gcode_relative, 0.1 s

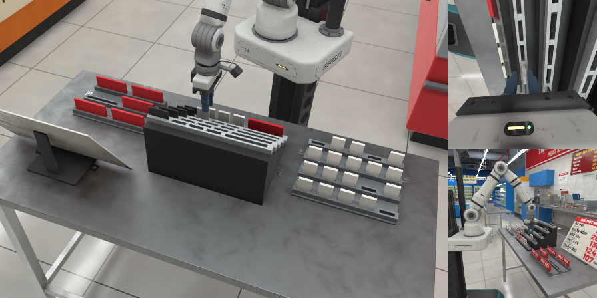R 516 82 115, 0 1 -100, 94 34 1, 20. Base. Camera 1303 768 957, -56 -44 -70, -64 77 3

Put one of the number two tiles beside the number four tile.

G91 G1 X-11.3 Y18.7 Z5.9
